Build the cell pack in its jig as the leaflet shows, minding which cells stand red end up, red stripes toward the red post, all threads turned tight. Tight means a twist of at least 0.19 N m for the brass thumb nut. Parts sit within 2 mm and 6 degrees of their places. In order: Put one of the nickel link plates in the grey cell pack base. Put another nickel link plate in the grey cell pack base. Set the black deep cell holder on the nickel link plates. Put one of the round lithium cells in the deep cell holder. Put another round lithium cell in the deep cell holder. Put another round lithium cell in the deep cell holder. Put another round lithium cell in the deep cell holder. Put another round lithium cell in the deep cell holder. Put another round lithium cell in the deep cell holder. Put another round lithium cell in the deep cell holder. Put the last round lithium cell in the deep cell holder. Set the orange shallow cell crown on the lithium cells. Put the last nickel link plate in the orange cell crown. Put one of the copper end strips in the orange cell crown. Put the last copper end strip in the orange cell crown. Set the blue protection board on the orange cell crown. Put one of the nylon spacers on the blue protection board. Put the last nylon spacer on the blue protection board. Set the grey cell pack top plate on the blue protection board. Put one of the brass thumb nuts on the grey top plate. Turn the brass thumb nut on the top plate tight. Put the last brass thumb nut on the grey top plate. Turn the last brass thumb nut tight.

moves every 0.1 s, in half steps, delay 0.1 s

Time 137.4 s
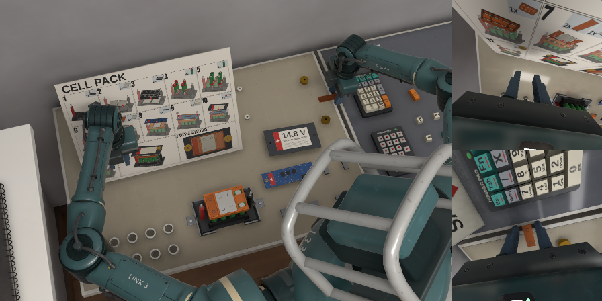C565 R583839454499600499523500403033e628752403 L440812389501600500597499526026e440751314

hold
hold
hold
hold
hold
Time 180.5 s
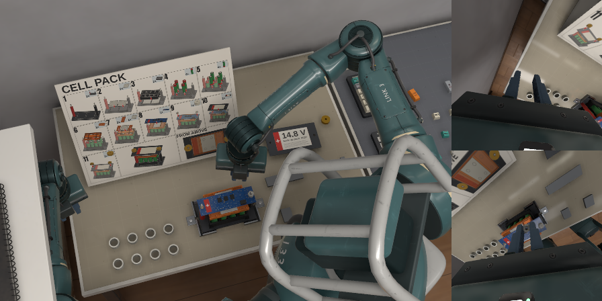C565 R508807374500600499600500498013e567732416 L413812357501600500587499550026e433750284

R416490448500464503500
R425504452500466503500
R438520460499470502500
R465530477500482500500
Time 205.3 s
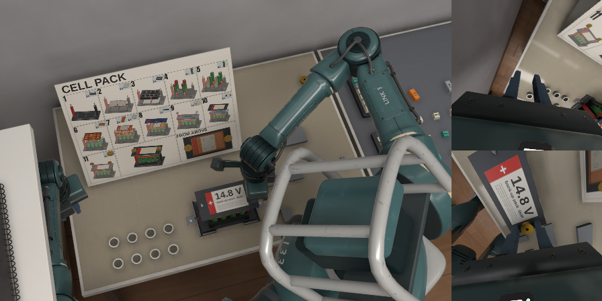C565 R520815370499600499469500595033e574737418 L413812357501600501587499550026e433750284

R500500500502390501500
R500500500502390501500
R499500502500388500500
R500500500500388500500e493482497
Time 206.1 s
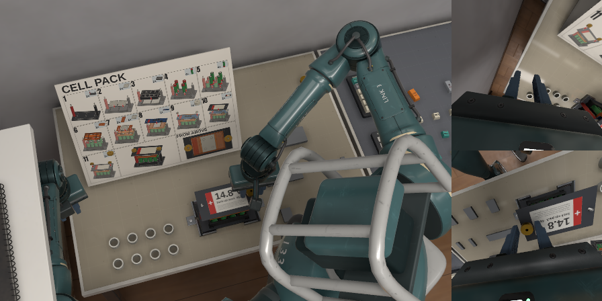C565 R520815370498600499408498462033e572731417 L413812357501600500587499550026e433750284

R500500500500390500500
R500500500502390501500e491484495
R500500500502388501500
R500500500502388501500
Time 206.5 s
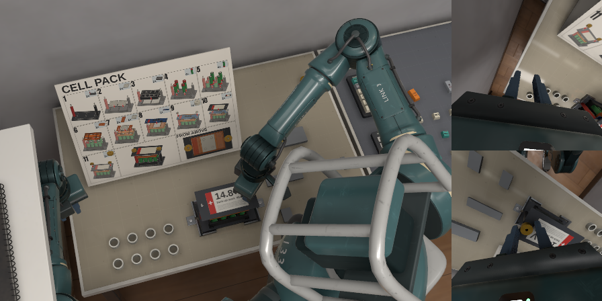C565 R520815370498600499465498406033e571728417 L413812357501600501587499550026e433750284

R500500500500390500500
R500500500501390498500
R500500500503396500500
R500500500502434501500
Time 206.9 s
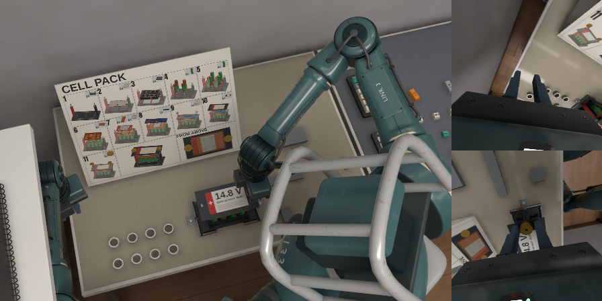C565 R520815370499600499543500410033e570727416 L413812357501600500587499550026e433750284

hold
hold
R500500500500500500467
hold
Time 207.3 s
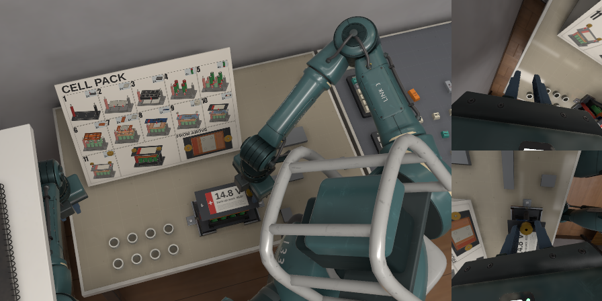C565 R520815370499600499552500415029e570727416 L413812357501600500587499550026e433750284

hold
hold
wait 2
R500500500498508499500
R500500500498546499500
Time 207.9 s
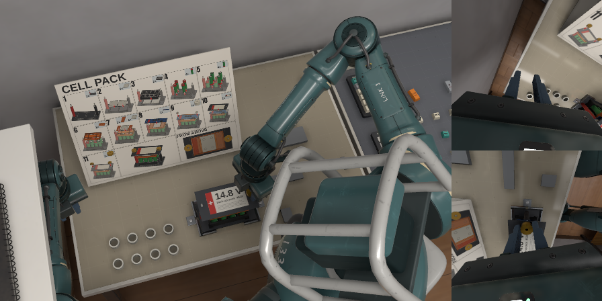C565 R520815370499600499552500415024e570727416 L413812357501600500587499550026e433750284

R500500500500588500500e503504500
R501500498500608500500
R501500498498610499500
R500500500497610500500e502506501
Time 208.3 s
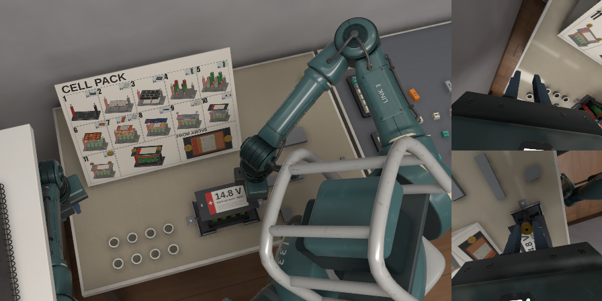C565 R520815370499600499491499400024e571729416 L413812357501600501587499550026e432751284

R500500500497612500500
R500500500498614499500
R500500500498612499500
R500500500498612499500
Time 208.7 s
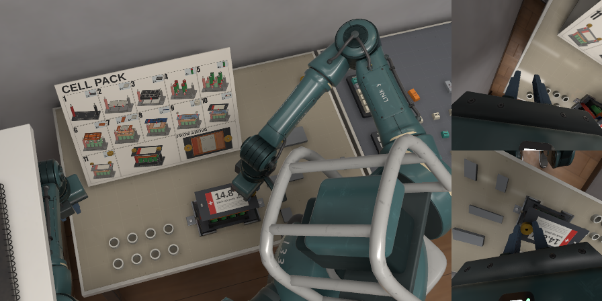C565 R520815370499600499420499440024e572731417 L413812357501600500587499550026e433750284

R500500500500610500500e506512502
R500500500500612500500
R500500500500612500500e503506503
R500500500499610502500
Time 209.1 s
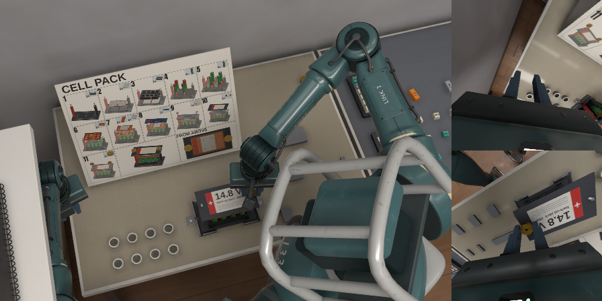C565 R520815370499600500402499518024e573734417 L413812357501600501587499550026e433750284

R500500500499612502500
R500500500498612499500e505514504
R500500500498610499500
R500500500500612500500
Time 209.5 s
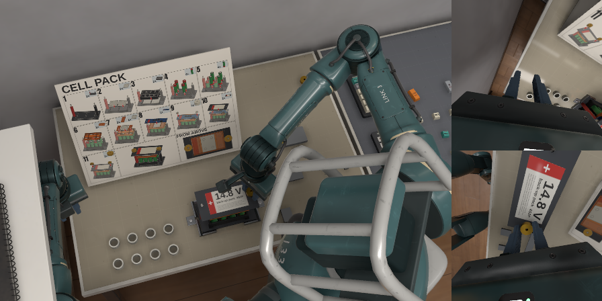C565 R520815370499600499446500584024e574736418 L413812357501600500587499550026e433750284

R500500500500612500500e500508500
R500500500498612499500
R500500500498612499500
R500500500500612500500
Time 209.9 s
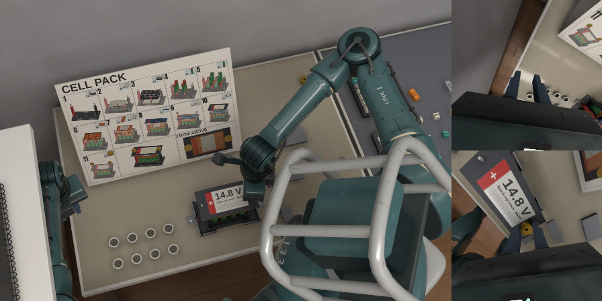C565 R520815370499600500526501597024e574739418 L413812357501600501587499550026e433750284

R500500500500612500500
R500500500498610499500e503510500
R500500500498612499500
R500500500500612500500
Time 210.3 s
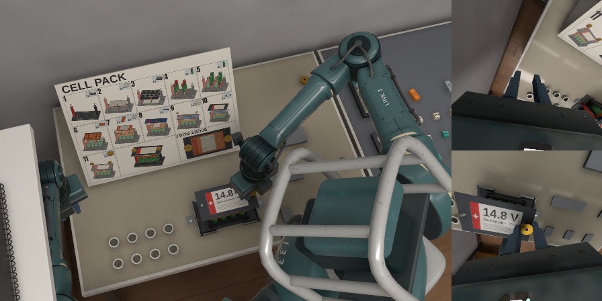C565 R520815370500600499588501547024e575742418 L413812357501600501587499550026e433750284

R500500500500614500500
R501500498500612500500e507516501
R501500498500602500500
R500500500498566499500
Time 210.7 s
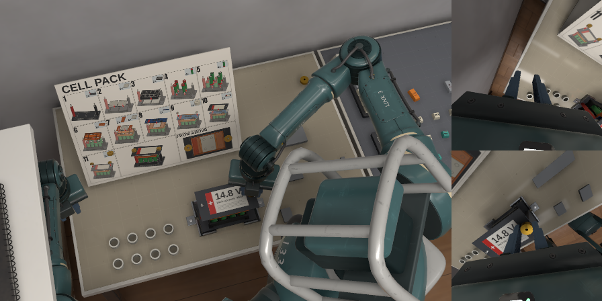C565 R520815370499600500594501467024e577746418 L413812357501600500587499550026e433750284

hold
R500500500500504500500
hold
hold
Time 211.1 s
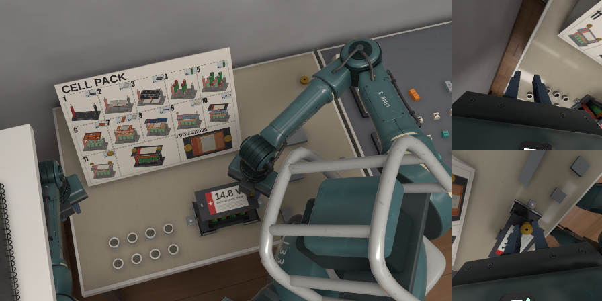C565 R520815370499600499586500449024e577747418 L413812357501600500587499550026e433750284

R500500500500500500510
R500500500500500500509
hold
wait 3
R501500498500492500500
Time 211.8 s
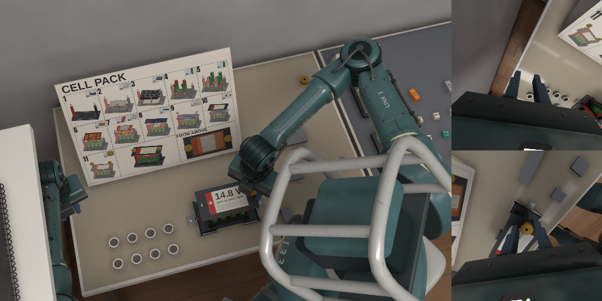C565 R520815370499600499586500449033e577747418 L413812357501600500587499550026e433750284

R501500498500454500500e499490502
R500500500500414500500
R499500502502394501500e496482502
R500500500502390501500
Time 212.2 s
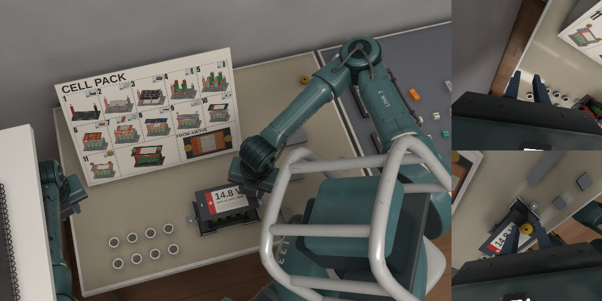C565 R520815370500600499599500488033e576744418 L413812357501600501587499550026e433750284

R498500499500388500500
R500500500500388500500e493480499
R500500500500388500500
R500500500500390500500
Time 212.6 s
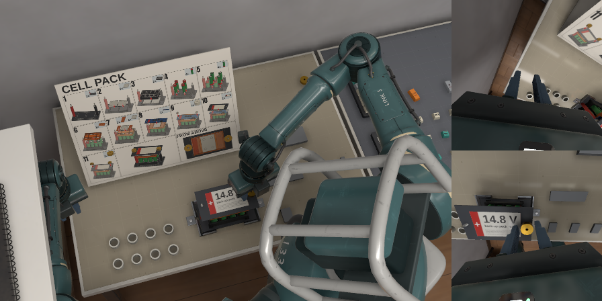C565 R520815370499600499576501566033e575741418 L413812357501600500587499550026e433750284

R500500500502390501500
R500500500502390501500e497486500
R500500500500390500500
R499500502500390500500
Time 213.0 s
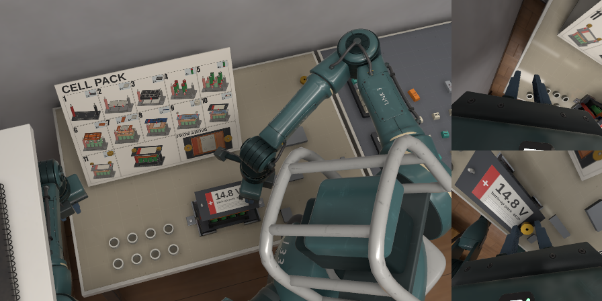C565 R520815369499600500503500600033e574738418 L413812357501600500587499550026e433750284

R500500500500390500500e496482499 Le499500502
R500498500502388501500
R500498500502390501500
R500500500500388500500
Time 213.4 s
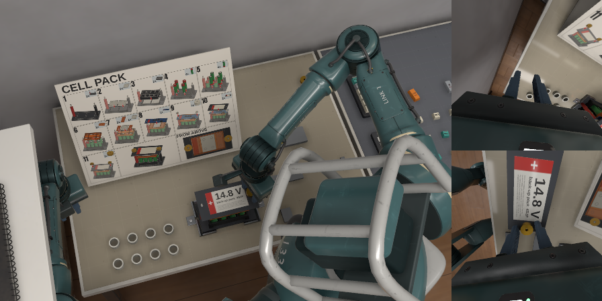C565 R520815370499600500429499570033e573735417 L413812357501600501587499550026e432750284

R500500500500390500500e494484498
R500500500500390500500 Le500504503
R500500500502390501500
R500500500502392501500
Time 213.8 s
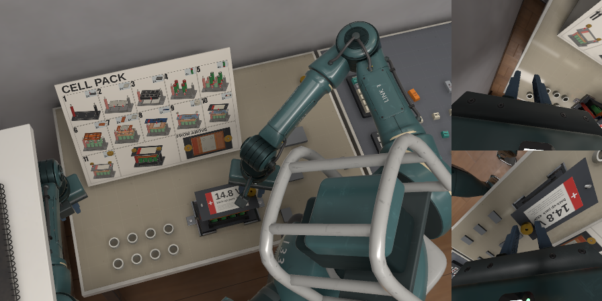C565 R520815369498600499400498496033e572732417 L413812357501600500587499550026e433750284

R500500500500390500500e493482497
R500502500500390500500
R500500500502388501500
R500500500502390501500
